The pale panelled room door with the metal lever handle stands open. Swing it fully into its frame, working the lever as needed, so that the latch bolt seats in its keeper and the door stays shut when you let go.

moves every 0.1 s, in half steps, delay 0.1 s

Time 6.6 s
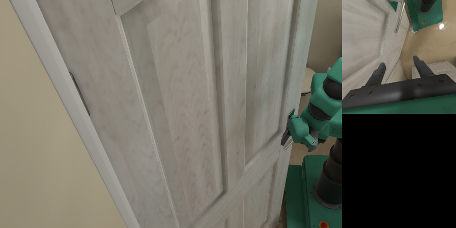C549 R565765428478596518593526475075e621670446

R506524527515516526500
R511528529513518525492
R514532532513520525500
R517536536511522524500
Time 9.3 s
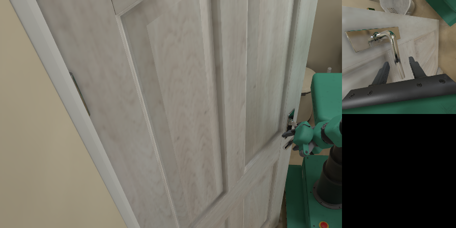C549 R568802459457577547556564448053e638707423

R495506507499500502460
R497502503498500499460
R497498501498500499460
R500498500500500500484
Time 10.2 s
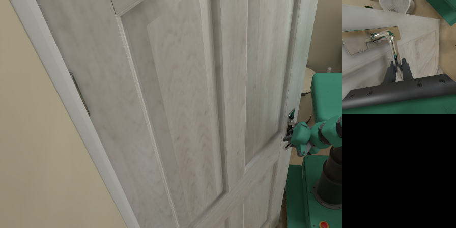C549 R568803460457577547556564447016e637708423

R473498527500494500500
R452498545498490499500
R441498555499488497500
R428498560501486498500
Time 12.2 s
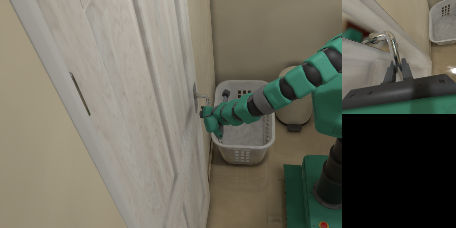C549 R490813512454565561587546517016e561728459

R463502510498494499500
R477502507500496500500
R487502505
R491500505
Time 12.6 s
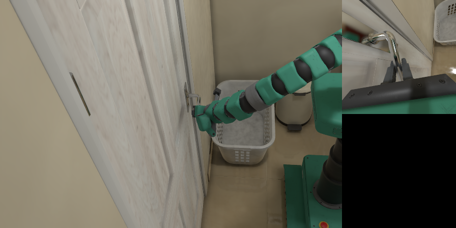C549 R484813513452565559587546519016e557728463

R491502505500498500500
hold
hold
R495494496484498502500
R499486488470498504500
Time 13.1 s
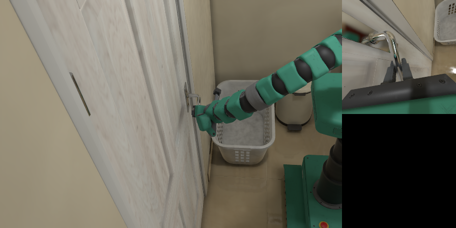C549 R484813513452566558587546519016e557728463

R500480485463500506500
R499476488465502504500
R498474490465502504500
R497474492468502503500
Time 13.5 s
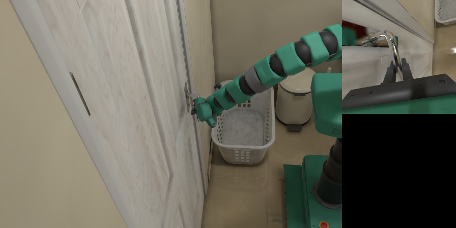C549 R484809509448577537584554506016e557716471

R498476495471502502500
R497476497472500503500
R500480500480500502500
R501484503487500501500
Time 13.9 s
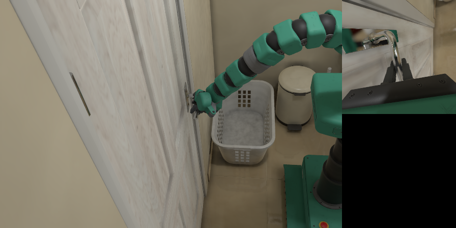C549 R483805507445582518582557491016e558704489

R503488503492500499500
R505490502494500499500
R510492502496498500500
R510490502496498500500
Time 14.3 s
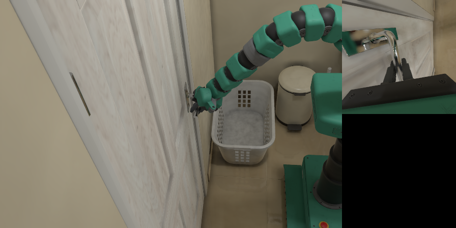C549 R484804506445582514582556488016e558703493

R510490502496498500500
hold
hold
R507490503498500499537
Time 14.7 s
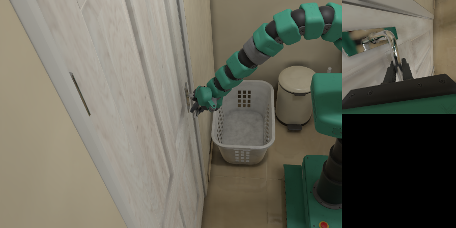C549 R484804506445583512582556488016e558702495

R507490505
R507488503
R510486502
R512488499
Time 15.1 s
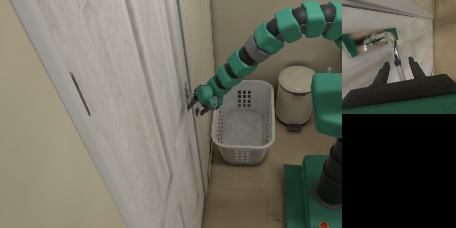C549 R485802506445583511582556487053e559701496

R517480496
R528462495
R538448493500500500524
R552438490
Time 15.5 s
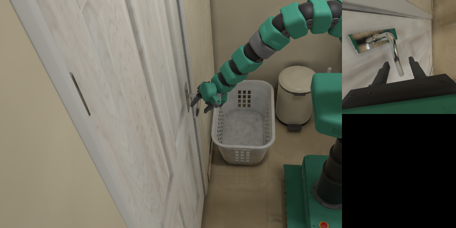C549 R491796505444582511581557487053e566695496

R559438489501500498540
R567438488501500498540
R564440489499500497516
R557454490
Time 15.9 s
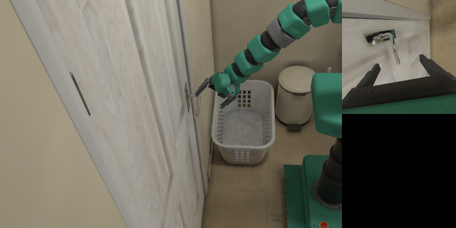C549 R504783503444582511581557488109e581684494

R542470494
R521482496
hold
R500498500
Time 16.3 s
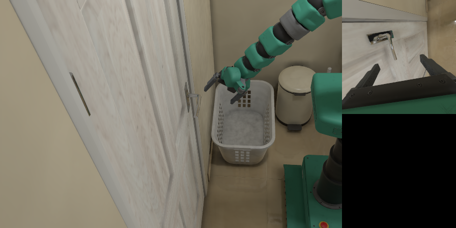C549 R509779502445583511582556487109e587680494

hold
hold
hold
hold
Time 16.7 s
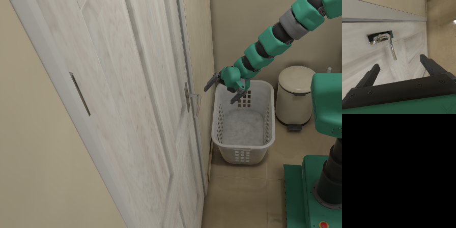C549 R509779502445583511582556487109e587680495

hold
hold
hold
hold
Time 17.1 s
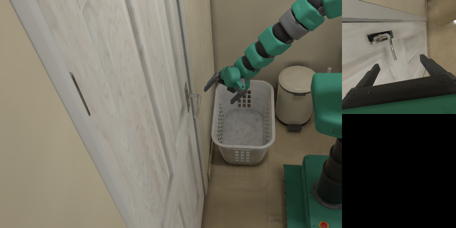C549 R509779502445583511582556487109e587680495

done
